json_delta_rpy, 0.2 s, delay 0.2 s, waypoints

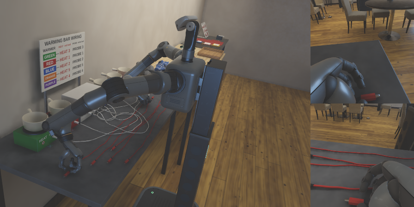R 368 -324 15, 0 -51 -86, -97 20 -12, 9, tips 17 28 107, 26 64 109, 6 44 75, -13 40 66. L 380 577 13, 0 52 -86, 97 19 12, 9, tips 17 -29 108, 26 -64 109, 6 -44 75, -13 -40 66. Base. Camera -207 1378 827, 25 -88 -41, -93 -33 13

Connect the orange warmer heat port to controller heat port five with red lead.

{"right": {"position": {"x": -0.7, "y": -4.2, "z": -19.3}, "rotation": {"roll": 0.1, "pitch": -0.1, "yaw": 0.2}, "thumb": {"thumb_x": 0.0, "thumb_y": 0.3, "thumb_z": 0.0}, "index": {"index_x": -0.3, "index_y": -0.6, "index_z": 0.0}, "middle": {"middle_x": 0.0, "middle_y": 0.3, "middle_z": -0.6}, "ring": {"ring_x": 0.0, "ring_y": 0.0, "ring_z": 0.1}}, "left": {"position": {"x": -1.2, "y": 3.9, "z": -19.0}, "rotation": {"roll": 0.0, "pitch": -0.1, "yaw": 0.0}, "grip": 0.10, "thumb": {"thumb_x": 0.5, "thumb_y": 0.5, "thumb_z": -0.4}, "index": {"index_x": 0.3, "index_y": -0.6, "index_z": 0.2}, "middle": {"middle_x": 0.0, "middle_y": 0.0, "middle_z": 0.1}, "ring": {"ring_x": -0.1, "ring_y": 0.0, "ring_z": 0.1}}}
